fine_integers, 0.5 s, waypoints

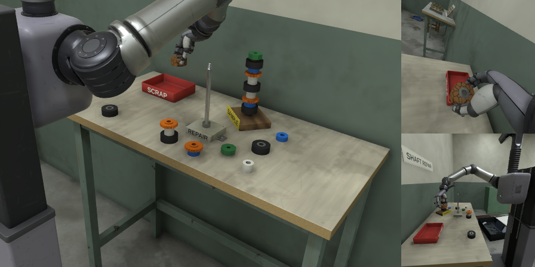R 542 47 959, -27 21 -94, 62 78 -1, 44, tips 13 11 105, 20 67 105, 5 66 105, -9 36 47. Base. Camera -429 -761 1396, 70 52 -48, 61 -79 4
54158,4669,95891,-9288,-26490,-1554,4351,1279,1063,10472,1998,6715,10542,487,6634,10507,-908,3604,4670,0,0,0

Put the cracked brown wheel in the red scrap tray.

58607,14317,87660,-10572,-26092,-1822,2882,1278,2237,10338,1953,6213,10500,489,6020,10388,-911,3607,4663,-8,20,2
